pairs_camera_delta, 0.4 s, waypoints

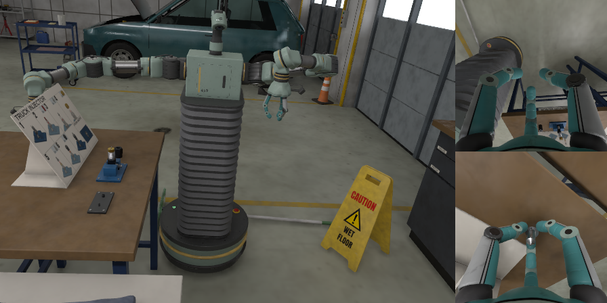R -836 -69 1606, -7 94 33, -12 -33 94, 19, tips 0 -15 146, 16 9 146, -16 9 146. L 204 -151 1515, -8 90 43, 46 41 -79, 33, tips 0 24 146, 21 -12 147, -22 -13 147. Base. Camera 711, 8 -90 -42

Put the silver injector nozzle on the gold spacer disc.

R: position x=+32 y=-83 z=+80 rotation rx=+0.0 ry=+0.0 rz=+0.0 grip=-15 thumb thumb_x=+0 thumb_y=+7 thumb_z=-3 index index_x=-9 index_y=-5 index_z=-4 middle middle_x=+10 middle_y=-6 middle_z=-4 | L: position x=+0 y=-1 z=+1 rotation rx=+0.0 ry=+0.0 rz=+0.0 grip=+1 thumb thumb_x=+0 thumb_y=+0 thumb_z=+0 index index_x=+0 index_y=+0 index_z=+0 middle middle_x=+0 middle_y=+0 middle_z=+0 | base forward=+0 left=+0 turn_left=+0.0
